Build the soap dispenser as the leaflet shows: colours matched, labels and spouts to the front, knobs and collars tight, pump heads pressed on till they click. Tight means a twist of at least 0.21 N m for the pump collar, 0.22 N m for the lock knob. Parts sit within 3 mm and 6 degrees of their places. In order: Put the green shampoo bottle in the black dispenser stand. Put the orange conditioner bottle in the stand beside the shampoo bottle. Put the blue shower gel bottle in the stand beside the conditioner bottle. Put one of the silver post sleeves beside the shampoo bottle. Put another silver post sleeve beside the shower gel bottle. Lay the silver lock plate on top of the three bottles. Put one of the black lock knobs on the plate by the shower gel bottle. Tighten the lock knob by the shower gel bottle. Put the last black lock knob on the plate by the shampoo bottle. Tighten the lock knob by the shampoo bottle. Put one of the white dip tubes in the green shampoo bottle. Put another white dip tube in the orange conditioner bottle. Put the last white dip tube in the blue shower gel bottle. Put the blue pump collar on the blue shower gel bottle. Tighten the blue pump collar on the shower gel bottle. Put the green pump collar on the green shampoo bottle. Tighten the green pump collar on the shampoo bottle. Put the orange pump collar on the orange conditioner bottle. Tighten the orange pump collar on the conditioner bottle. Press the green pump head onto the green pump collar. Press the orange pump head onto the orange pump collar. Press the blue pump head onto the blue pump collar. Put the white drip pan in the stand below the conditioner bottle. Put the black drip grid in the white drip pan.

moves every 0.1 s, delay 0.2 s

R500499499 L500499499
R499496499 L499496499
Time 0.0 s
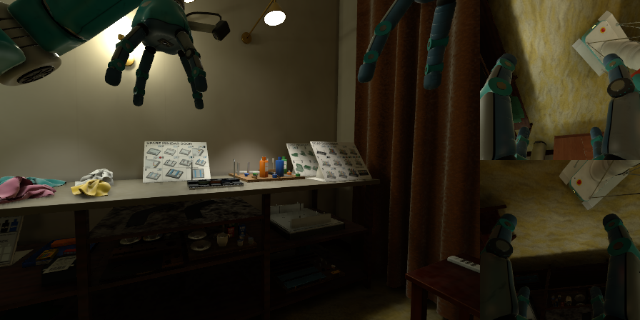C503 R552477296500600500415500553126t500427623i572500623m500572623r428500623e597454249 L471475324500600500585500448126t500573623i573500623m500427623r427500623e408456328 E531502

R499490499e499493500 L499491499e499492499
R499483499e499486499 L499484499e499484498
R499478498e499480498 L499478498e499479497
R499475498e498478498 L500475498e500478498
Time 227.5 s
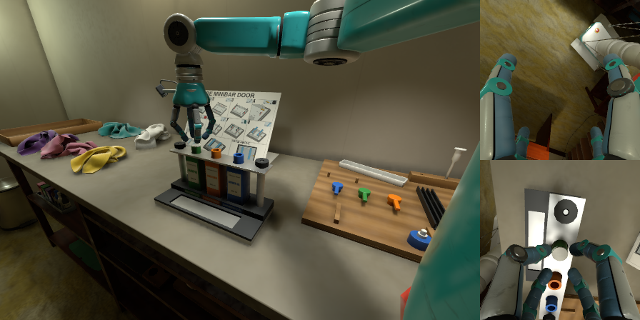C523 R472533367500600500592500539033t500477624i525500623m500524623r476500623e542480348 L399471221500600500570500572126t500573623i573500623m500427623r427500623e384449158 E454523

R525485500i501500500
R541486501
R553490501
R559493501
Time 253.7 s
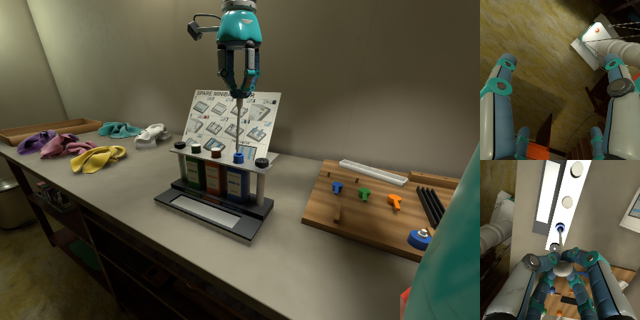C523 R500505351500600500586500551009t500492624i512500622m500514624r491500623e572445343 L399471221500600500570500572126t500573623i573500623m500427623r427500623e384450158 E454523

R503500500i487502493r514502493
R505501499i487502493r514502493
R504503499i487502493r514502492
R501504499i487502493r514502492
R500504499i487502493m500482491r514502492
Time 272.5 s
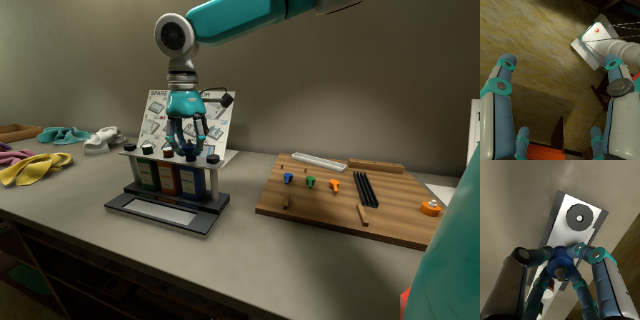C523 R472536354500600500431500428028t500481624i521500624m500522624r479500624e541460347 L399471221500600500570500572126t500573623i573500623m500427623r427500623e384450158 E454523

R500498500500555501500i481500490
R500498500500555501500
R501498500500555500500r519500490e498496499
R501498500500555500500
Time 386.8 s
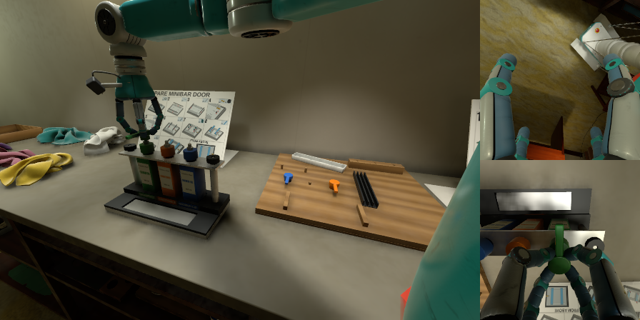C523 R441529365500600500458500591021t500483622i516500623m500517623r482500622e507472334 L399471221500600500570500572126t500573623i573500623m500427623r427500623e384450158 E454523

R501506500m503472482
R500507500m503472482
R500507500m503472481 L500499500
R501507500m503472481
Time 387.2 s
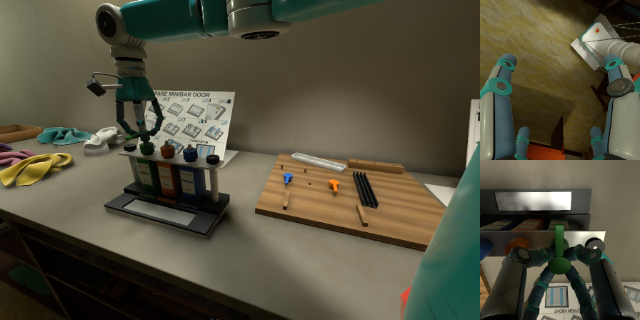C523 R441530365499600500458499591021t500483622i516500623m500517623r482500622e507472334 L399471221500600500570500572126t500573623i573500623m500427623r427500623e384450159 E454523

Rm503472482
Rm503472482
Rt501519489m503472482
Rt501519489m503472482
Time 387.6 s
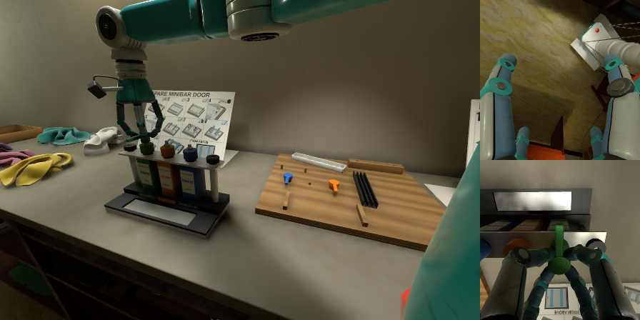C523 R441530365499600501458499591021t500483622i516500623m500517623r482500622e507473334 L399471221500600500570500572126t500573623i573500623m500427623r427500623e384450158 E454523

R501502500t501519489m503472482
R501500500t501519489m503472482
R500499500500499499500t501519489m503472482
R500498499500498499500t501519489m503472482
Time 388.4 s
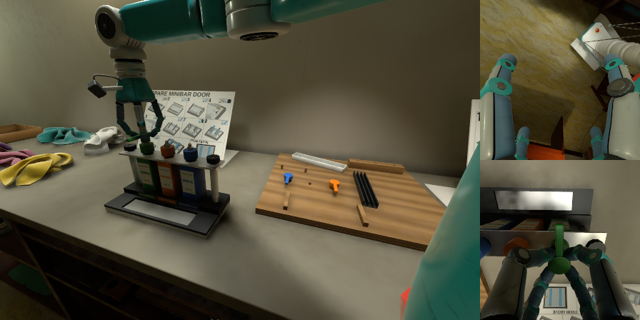C523 R441530364500600500456500590021t500483622i516500623m500517623r482500622e507473333 L399471221500600500570500572126t500573623i573500623m500427623r427500623e384450158 E454523

Rt501518490i473500483m502473483r525500485
Rt500509496i486500493m502486493r513500494
R501499499t500499500i500500501m500500501r500500501
Rt500498500i501500500m500501500r499500500
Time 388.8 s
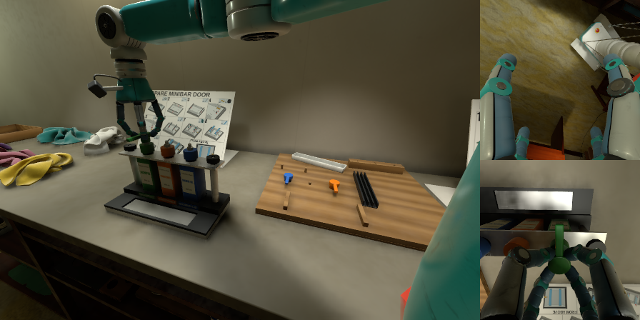C523 R441530365500600500456500590021t500482622i516500623m500517623r482500622e507473334 L399471221500600500570500572126t500573623i573500623m500427623r427500623e384450158 E454523

Rt500498500i502500500m500502500r498500500
R500498500t500497499i503500499m500503499r497500499
R500495500t500493500i509500500m500508500r493500500
R500489499i509500500m500508500r493500500
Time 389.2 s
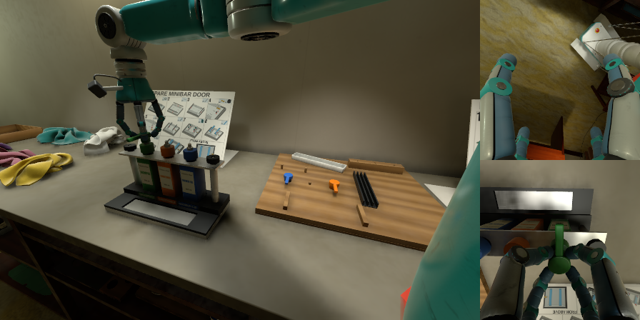C523 R441530365500600500456500590026t500480623i519500624m500519623r480500623e507473334 L399471221500600500570500572126t500573623i573500623m500427623r427500623e384450158 E454523

R501483499t500496501i506500500m500505500r496500501
R501485499
R501492499m500501500
hold
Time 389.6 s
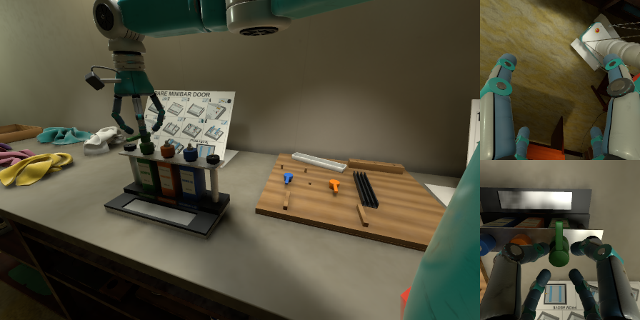C523 R441527365500600500456500590039t500473623i526500623m500526623r474500623e507471334 L399471221500600500570500572126t500573623i573500623m500427623r427500623e384450158 E454523

R501498500
Rr499500500
R506492499t500498500i502500500m500502500r498500500
R514484500
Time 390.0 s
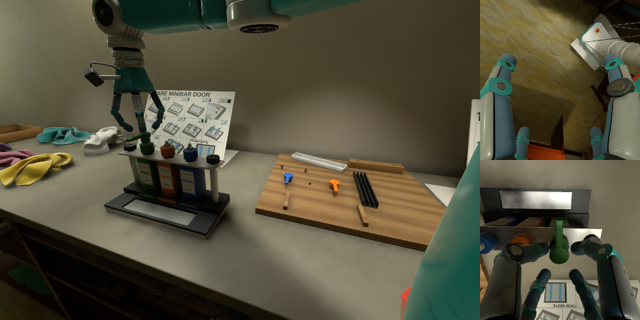C523 R441525365500600500456500590040t500473623i527500623m500527623r473500624e507470334 L399471221500600500570500572126t500573623i573500623m500427623r427500623e384450158 E454523

R528485501
R544493501
R554501502e561494526
R556506502499501500500
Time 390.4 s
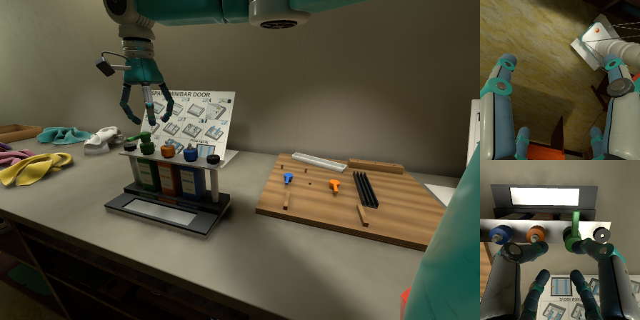C523 R450521365500600501456500590044t500471623i529500623m500528623r472500624e516467339 L399471221500600500570500572126t500573623i573500623m500427623r427500623e384450158 E454523

R556510501
R556511501
R555513502500500500500
R555514502500501500500
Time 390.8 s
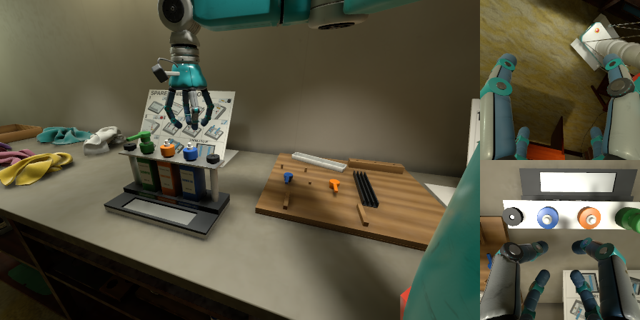C523 R474524366500600500457500590044t500471623i529500623m500528623r472500624e542466348 L399471221500600500570500572126t500573623i573500623m500427623r427500623e384450158 E454523

R554515501
R554516501
R554516502
R554516502
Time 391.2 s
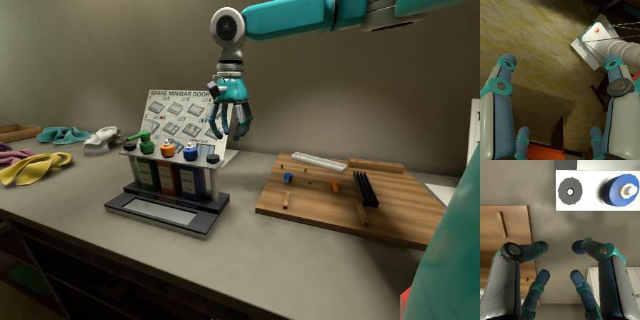C523 R498532366500600500457500590044t500471623i529500623m500528623r472500624e565466349 L399471221500600500570500572126t500573623i573500623m500427623r427500623e384450158 E454523

R554516502500501500500
R554516502
R554517501
R554517501
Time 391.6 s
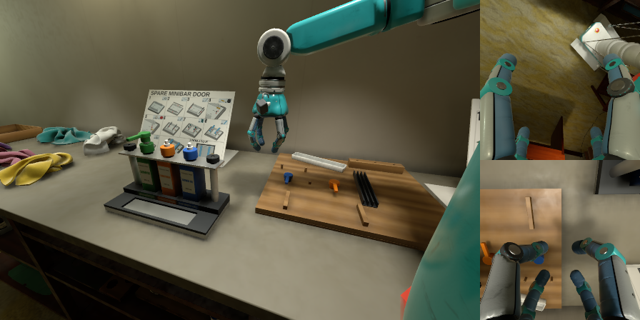C523 R519538367500600500458500591044t500471623i529500623m500528623r472500624e585464343 L399471221500600500570500572126t500573623i573500623m500427623r427500623e384450158 E454523

R554516502
R553516502500501499500
R552516502
R552516502
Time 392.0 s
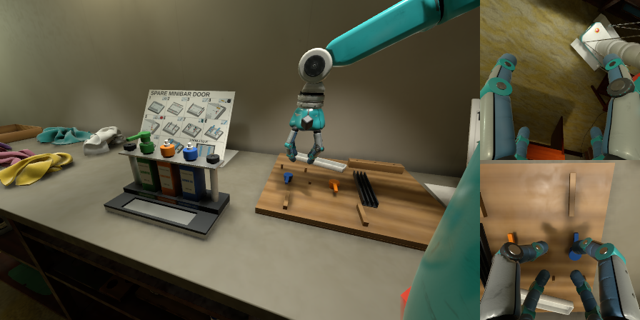C523 R545547368500600500458500591044t500471623i529500623m500528623r472500624e598460335 L399471221500600500570500572126t500573623i573500623m500427623r427500623e384450158 E454523

R544513501
R533509500
R520505500
R508501500
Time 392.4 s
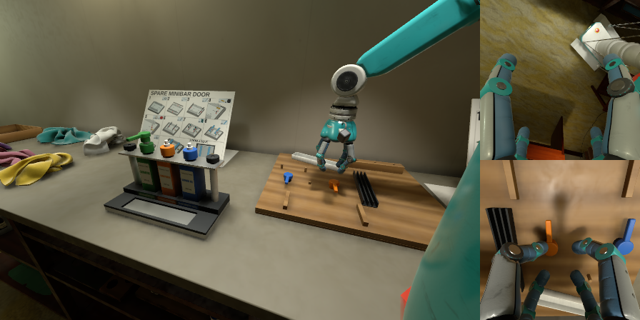C523 R566554368500600500459500591044t500471623i529500623m500528623r472500624e605455329 L399471221500600500570500572126t500573623i573500623m500427623r427500623e384450158 E454523

hold
R500498500
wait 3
R499499499
hold
hold
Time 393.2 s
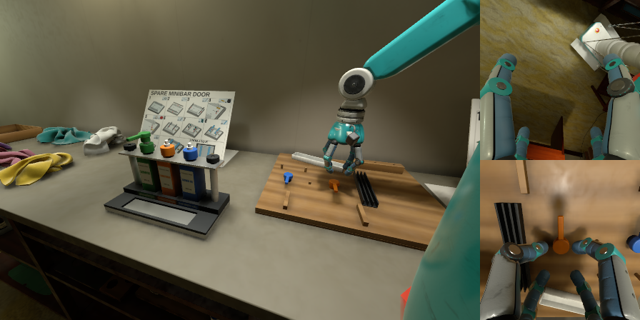C523 R569555369500600500459500591044t500471623i529500623m500528623r472500624e606455328 L399471221500600500570500572126t500573623i573500623m500427623r427500623e384450158 E454523

R500500500
R500507501
R501514501500499500500
R501518501
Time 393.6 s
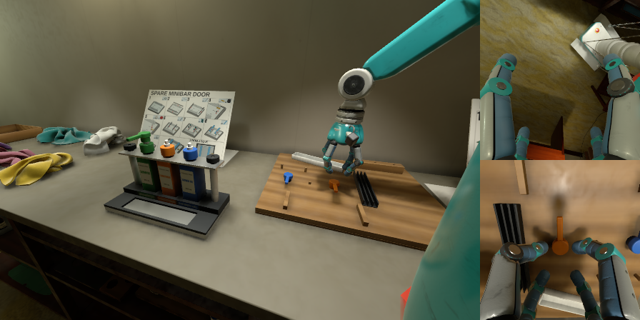C523 R569556369500600500459500591044t500471623i529500623m500528623r472500624e606455328 L399471221500600500570500572126t500573623i573500623m500427623r427500623e384450158 E454523

R500518500500499500500
R500514500
R500510500
R500505499
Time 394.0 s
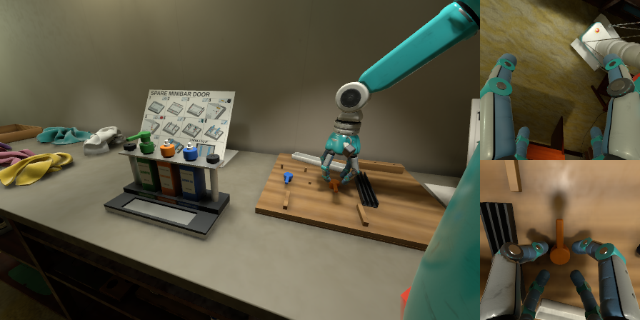C523 R569563369500600500458500591044t500471623i529500623m500528623r472500624e604459331 L399471221500600500570500572126t500573623i573500623m500427623r427500623e384450158 E454523

hold
hold
hold
hold
R501498500
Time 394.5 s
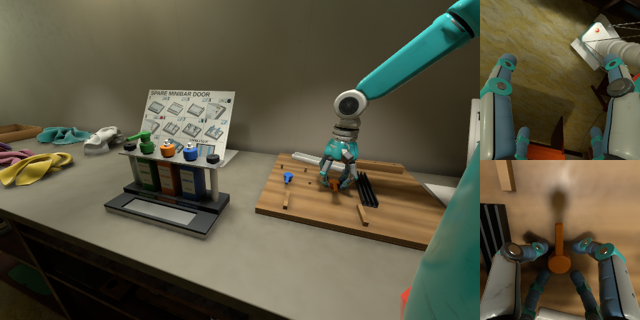C523 R569567369500600500458500591044t500471623i529500623m500528623r472500624e603461332 L399471221500600500570500572126t500573623i573500623m500427623r427500623e384450158 E454523

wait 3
Rt500506500i495500500m500495500r506500500
hold
Rt500506500i495500500m500495500r506500500
Rt500506500i494500500m500495500r506500500
Rt500506500i494500500m500495500r506500500
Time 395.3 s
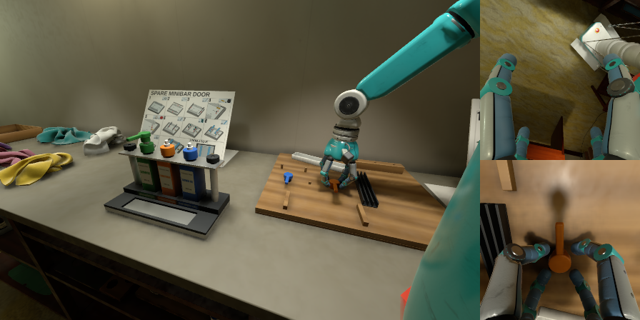C523 R569567369500600500458500591037t500475623i526500623m500526623r475500624e603461332 L399471221500600500570500572126t500573623i573500623m500427623r427500623e384450158 E454523

Rt500506500i494500500m500495500r506500500
Rt500506500i494500500m500495500r507500500
Rt500500499i496500500m500495500r502500499
Rt500506497i493500497m500494497r508500496
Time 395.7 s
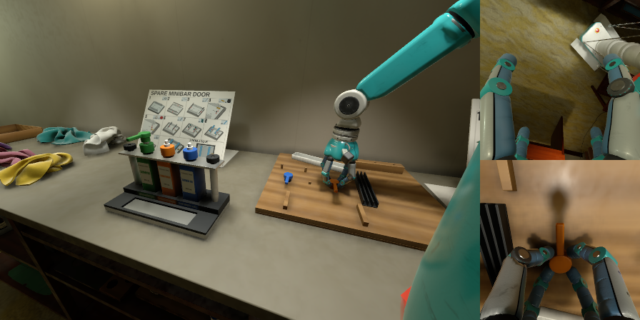C523 R569567369500600500458500591026t500481624i521500623m500521623r481500624e603461332 L399471221500600500570500572126t500573623i573500623m500427623r427500623e384450158 E454523

Rt500514493i482500490m500483491r519500489
Rt500521489i473500483m500474484r528500483
Rt500522487i471500481m500473482r530500480
Ri472500482m500473483r529500481
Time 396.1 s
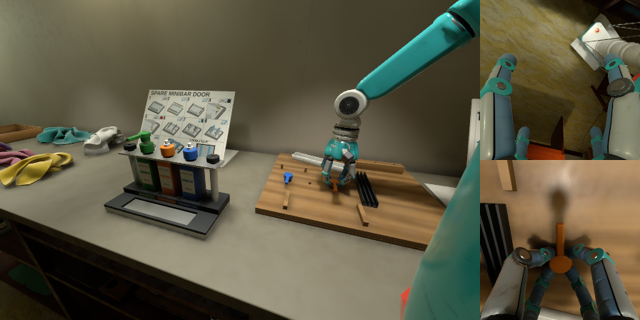C523 R569567369500600500458500591022t500483623i518500624m500518623r483500623e603461332 L399471221500600500570500572126t500573623i573500623m500427623r427500623e384450158 E454523

R500492500
R498479500t500520488
R487470499
R469467497
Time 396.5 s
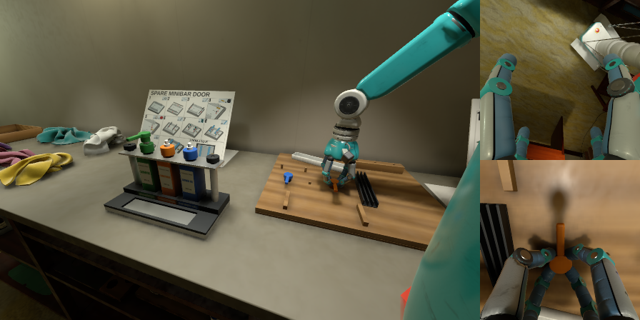C523 R569566369501600500458500591021t500484623i518500623m500518623r483500623e604461332 L399471221500600500570500572126t500573623i573500623m500427623r427500623e384450158 E454523

R456469497
R450473496e487502511
R448475496e481503515
R447476496e478507517
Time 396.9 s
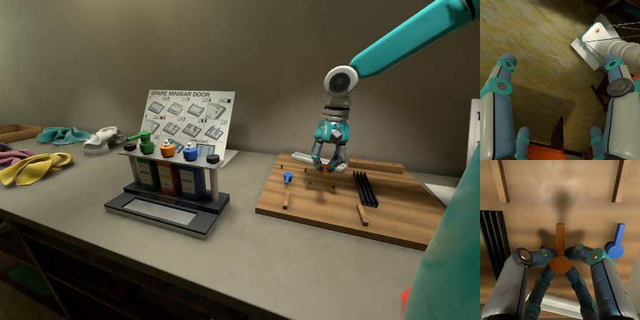C523 R557553368500600500458500591021t500484623i517500623m500518622r483500623e603458331 L399471221500600500570500572126t500573623i573500623m500427623r427500623e384450158 E454523

R447478496
R447479496
R447480496500500501500
R447480495
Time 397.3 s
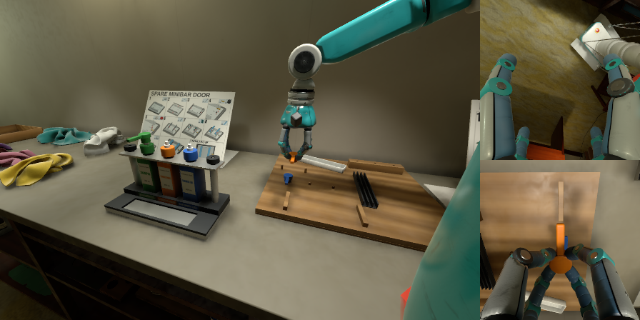C523 R534544367501600500458500591021t500484623i517500623m500518622r483500623e594461339 L399472221500600500570500572126t500573623i573500623m500427623r427500623e384450158 E454523

R446480496
R446480496
R446481495e452503511
R446482495e449501508
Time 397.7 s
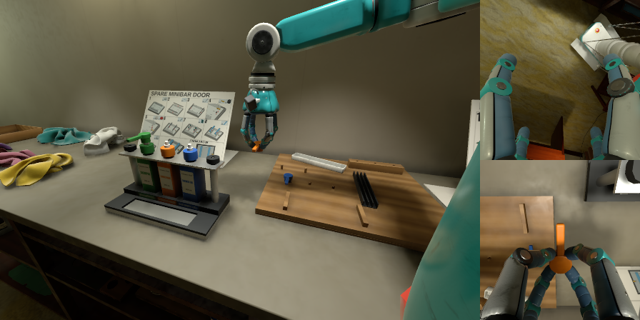C523 R510536365500600500458500591021t500484623i517500623m500518622r483500623e578465346 L399472221500600500570500572126t500573623i573500623m500427623r427500623e384450158 E454523

R446482496e450500504
R445483496
R446485495
R447488495
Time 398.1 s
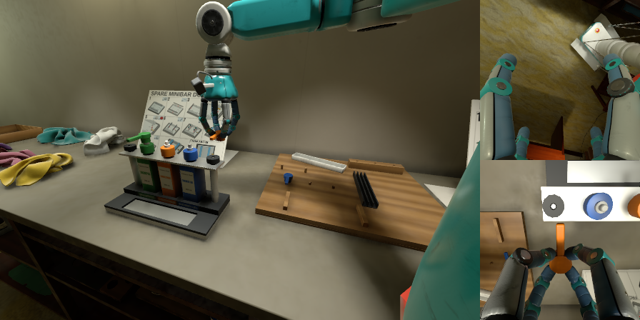C523 R486528364500600500458500591021t500484623i517500623m500518622r483500623e556466349 L399471221500600500570500572126t500573623i573500623m500427623r427500623e384450158 E454523

R455494496
R467502497
R482505498
R494501499
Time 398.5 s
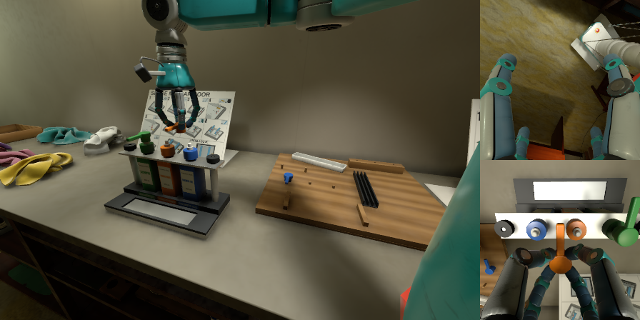C523 R463524362500600500458500591021t500484623i517500623m500518622r483500623e534467347 L399471221500600500570500572126t500573623i573500623m500427623r427500623e384450158 E454523

hold
R501498499
hold
R500499498
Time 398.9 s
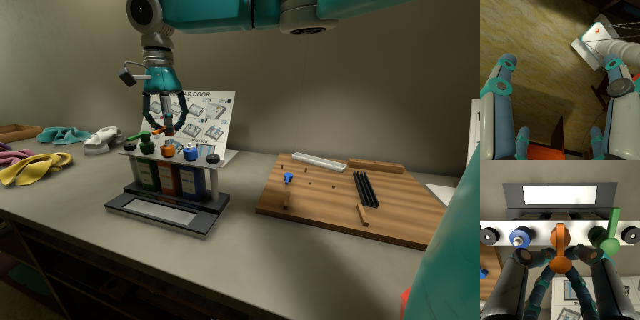C523 R458525362500600500458500591021t500484623i517500623m500518622r483500623e529468345 L399471221500600500570500572126t500573623i573500623m500427623r427500623e384450158 E454523

R499499496500501500500
R499499495
R499498494
R498498494500501500500
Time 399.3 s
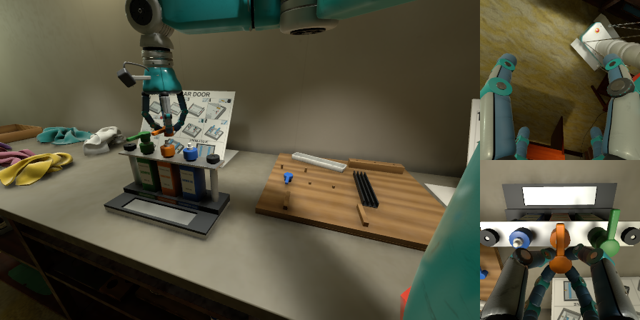C523 R458526361500600500458500591021t500484623i517500623m500518622r483500623e529469345 L399471221500600500570500572126t500573623i573500623m500427623r427500623e384450158 E454523

R498499495
R499500496i472499481r528499482
R500502498
R501504499
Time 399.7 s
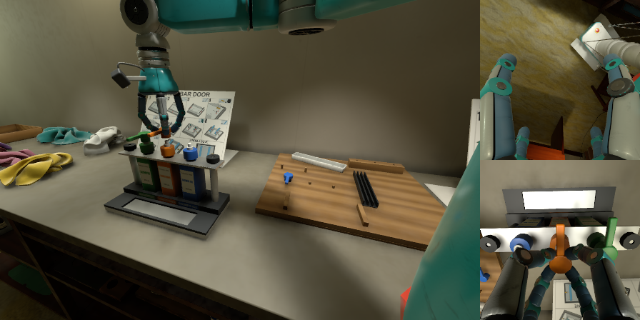C523 R457526359500600500459500591021t500484623i517500623m500518622r483500623e528469345 L399471221500600500570500572126t500573623i573500623m500427623r427500623e384450158 E454523

R501504499
R501504499
R501504499
R501498499i472499482r528499482
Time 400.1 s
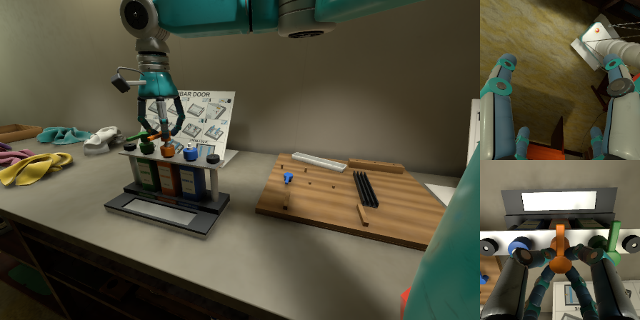C523 R457528359500600500459500591021t500484623i517500623m500518622r483500623e528470345 L399471221500600500570500572126t500573623i573500623m500427623r427500623e384450158 E454523

R500497500
hold
hold
R501498499
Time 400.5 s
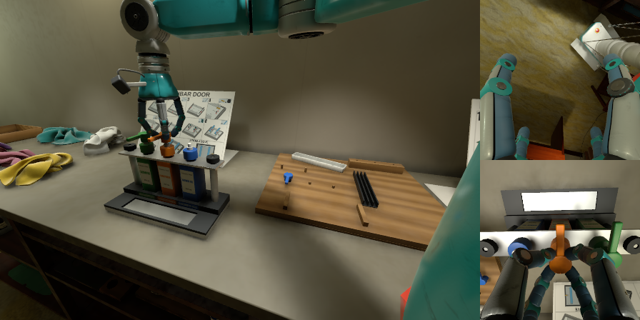C523 R457528359500600500459500591021t500484623i517500623m500518622r483500623e528470345 L399471221500600500570500572126t500573623i573500623m500427623r427500623e384450158 E454523

hold
hold
R501500500
R501503499
R501504499
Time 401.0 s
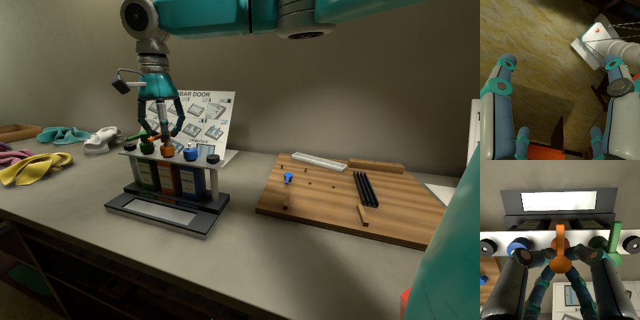C523 R457528359500600500459500591021t500484623i517500623m500518622r483500623e528470345 L399471221500600500570500572126t500573623i573500623m500427623r427500623e384450158 E454523

R501506500
R500507500i472499482r528499482 L500499500
R500507500i472499482r528499482
R501506500i472499482r528499482
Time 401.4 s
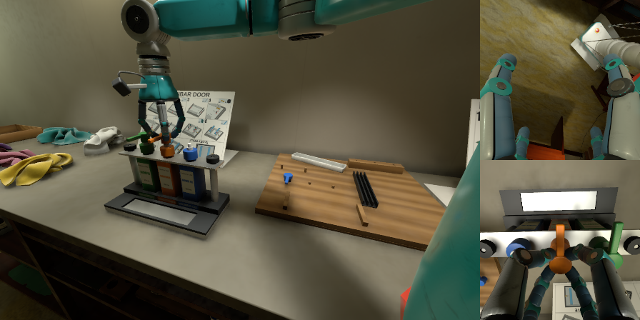C523 R457529359500600500459500591020t500484623i517500623m500518622r483500623e528471345 L399471221500600500570500572126t500573623i573500623m500427623r427500623e384450158 E454523

Ri472499482r528499482
Ri472499482r528499482
Ri472499482r528499482
Ri472499482m499473483r528499482
R501501500i472499482m499473483r528499482
R501499500i472499482m499473483r528499482
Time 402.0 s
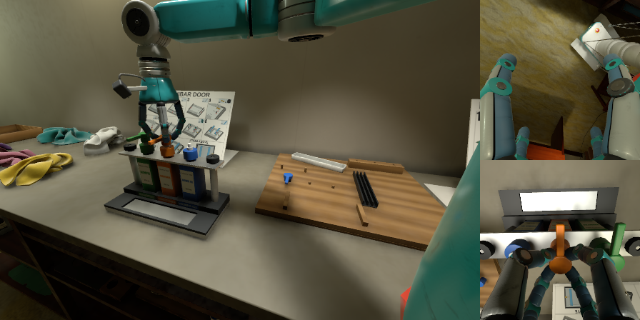C523 R457530359500600500459500591020t500484623i517500623m500518622r483500623e528471345 L399471221500600500570500572126t500573623i573500623m500427623r427500623e384450158 E454523

R500497500i472499482m499473483r528499482
Ri472499482m499473483r528499482
R501497499500501500500i472499482m499473483r528499482
Ri472499482m499473483r528499482
R501497499500500500500i472499482m499473483r528498482
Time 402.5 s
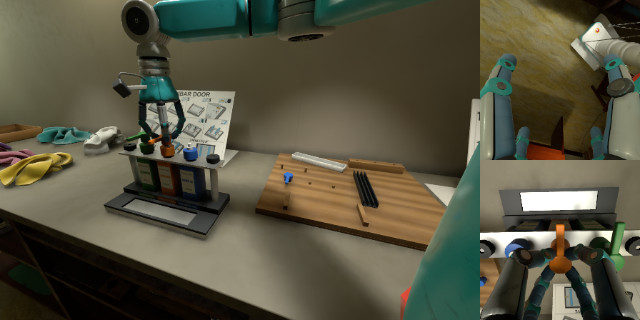C523 R457530359500600500459500591020t500484623i517500623m500518622r483500623e528471345 L399471221500600500570500572126t500573623i573500623m500427623r427500623e384450158 E454523

Ri472498482m499473483r528498482
Rt500516492i478499488m499479489r522499488
R500498499t500506498i492500497m500492497r508500497
R500499499t500499500i501500500m500501500r499500500
Rt500498500i502500500m500502500r498500500
R501498500t500497499i503500499m500503499r497500499
R501496500t500496499i503500499m500504499r497500499
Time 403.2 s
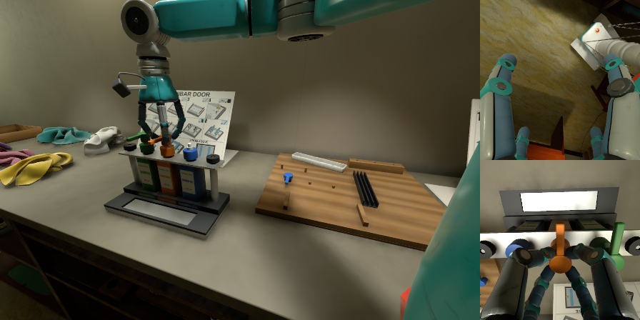C523 R457530359500600500460500592024t500482624i519500623m500519623r482500624e528471345 L399471221500600500570500572126t500573623i573500623m500427623r427500623e384450158 E454523

R501492499t500492500i507500500m500508500r492500500
R500486499t500494500m500505501r493500500
R501483499r495500500
R501488500
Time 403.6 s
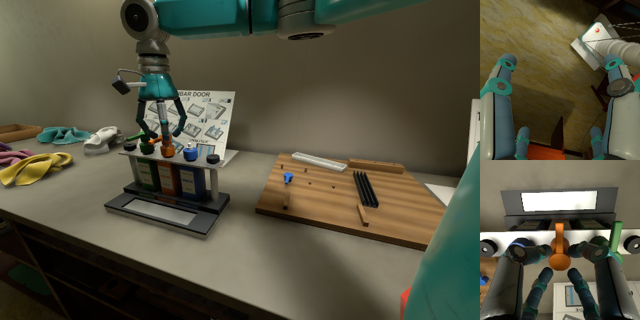C523 R457528359500600500460500592036t500475623i524500623m500525622r476500623e528470345 L399471221500600500570500572126t500573623i573500623m500427623r427500623e384450158 E454523

hold
hold
hold
R508489501t500498500i502500500m500502500r498500500
R517482503
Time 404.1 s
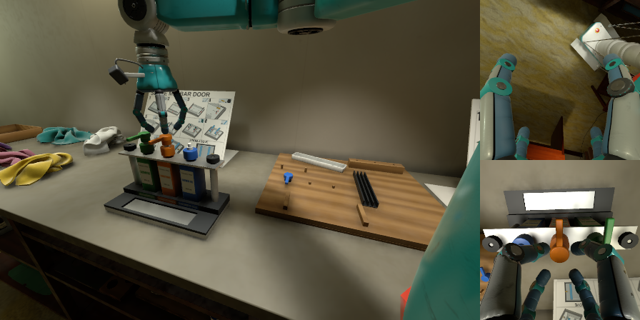C523 R457524359500600500460500592039t500474623i527500623m500526623r473500623e528469345 L399471221500600500570500572126t500573623i573500623m500427623r427500623e384450158 E454523

R532488507m500502500
R546500511
R552509514e550497508
R552514514e548499505
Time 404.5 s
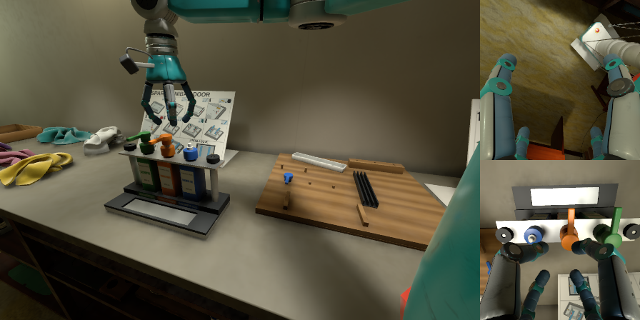C523 R464520361500600500460500592043t500472623i529500623m500528623r472500623e535466347 L399471221500600500570500572126t500573623i573500623m500427623r427500623e384450158 E454523

R550517512
R549519512
R550522512
R549521513
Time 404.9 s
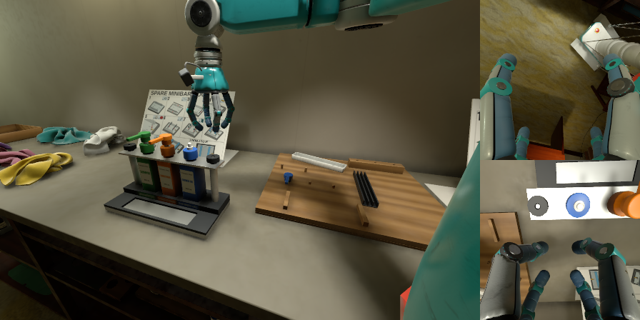C523 R484525366500600500460500592043t500472623i529500623m500528623r471500623e556466349 L399471221500600500570500572126t500573623i573500623m500427623r427500623e384450158 E454523

R549522513
R549522512
R548523512
R547523512
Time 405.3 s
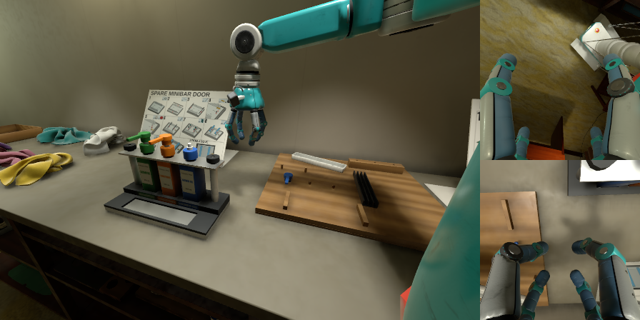C523 R508537372500600500460500592043t500472623i529500623m500528623r471500623e574468347 L399471221500600500570500572126t500573623i573500623m500427623r427500623e384450158 E454523

R546524512
R543524511
R533521508e511500495
R521515505e506499497
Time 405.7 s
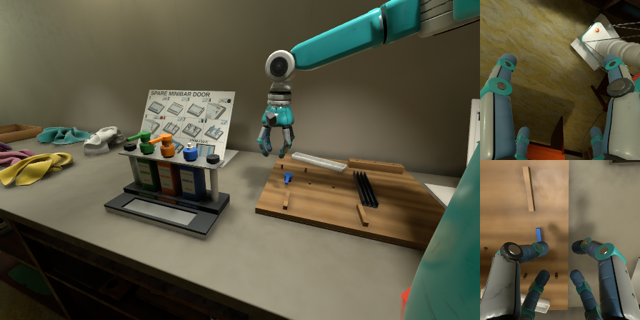C523 R528548377500600500460500592043t500472623i529500623m500528623r471500623e587468343 L399471221500600500570500572126t500573623i573500623m500427623r427500623e384450158 E454523

R509507503
hold
R501499499
hold
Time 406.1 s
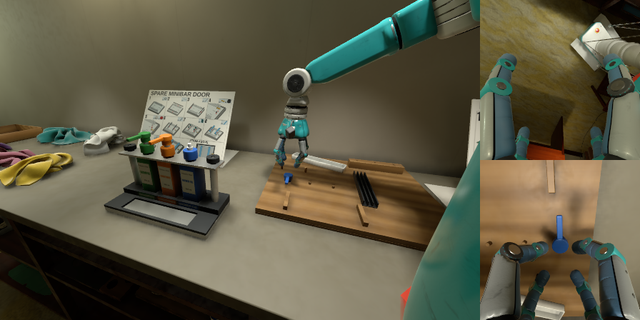C523 R539555380500600500460500592043t500472623i529500623m500528623r471500623e590468341 L399471221500600500570500572126t500573623i573500623m500427623r427500623e384450158 E454523

hold
hold
R500507500
R499516500500499500500
R499519500
